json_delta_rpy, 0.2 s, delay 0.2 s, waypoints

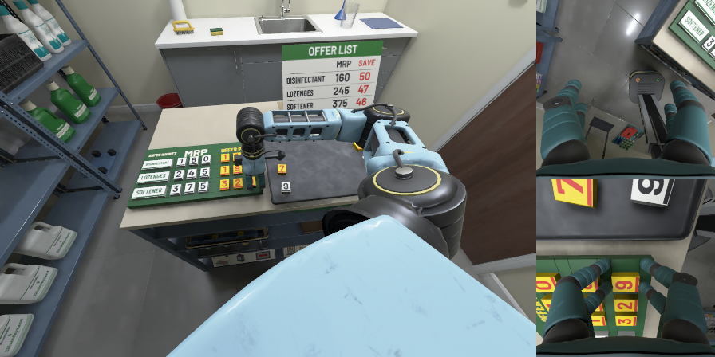R 399 -235 37, 1 0 -100, -84 54 -1, 38, tips 19 -27 131, 19 27 131, -19 26 131, -19 -27 131. L 472 273 277, 0 0 -100, 0 -100 0, 112, tips 19 66 131, 19 -66 131, -19 -66 131, -19 66 131. Base. Head -40 54. Camera 109 -47 527, 45 -37 -81, -64 -77 0

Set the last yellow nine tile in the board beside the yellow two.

{"right": {"position": {"x": -0.4, "y": -0.6, "z": 0.5}, "rotation": {"roll": 0.1, "pitch": 0.1, "yaw": 0.1}, "grip": 0.42, "thumb": {"thumb_x": 0.0, "thumb_y": -3.9, "thumb_z": 0.0}, "index": {"index_x": 0.0, "index_y": 4.9, "index_z": 0.0}, "middle": {"middle_x": 0.0, "middle_y": 4.6, "middle_z": -0.2}, "ring": {"ring_x": 0.0, "ring_y": -4.2, "ring_z": -0.1}}, "left": {"position": {"x": 0.3, "y": 0.1, "z": -0.1}, "rotation": {"roll": 0.0, "pitch": -0.1, "yaw": 0.0}}, "base": {"forward": 0.1, "left": 0.0, "turn_left": 0.0}}
